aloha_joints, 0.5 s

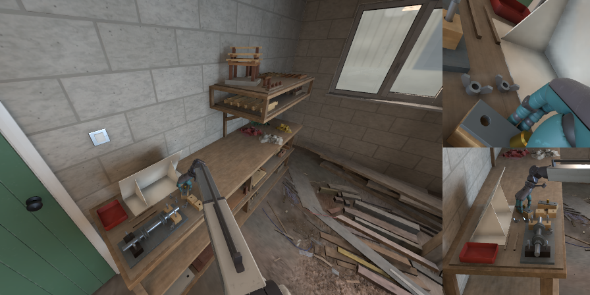R joints 22 80 283 39 -73 -86, 802 -177 848, 2 1 -100, 57 82 2, 43, tips 15 14 122, 24 71 123, 6 72 123, -7 29 65, -17 31 57. Torso joints 683. Base. Camera 25 114 1685, 66 -53 -53, -62 -78 0
[0.379, 1.392, 0.283, 0.672, -1.282, -1.509, 0.46, 0.015, 0.014, 0.122, 0.024, 0.071, 0.123, 0.006, 0.072, 0.123, -0.007, 0.029, 0.065, -0.017, 0.031, 0.057, 0.683, 0.000, 0.000, 0.000]

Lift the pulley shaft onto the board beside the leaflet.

[0.377, 1.456, 0.274, 0.661, -1.331, -1.466, 0.63, 0.015, 0.010, 0.122, 0.024, 0.083, 0.123, 0.006, 0.083, 0.123, -0.009, 0.030, 0.075, -0.017, 0.031, 0.068, 0.683, 0.000, 0.000, 0.000]
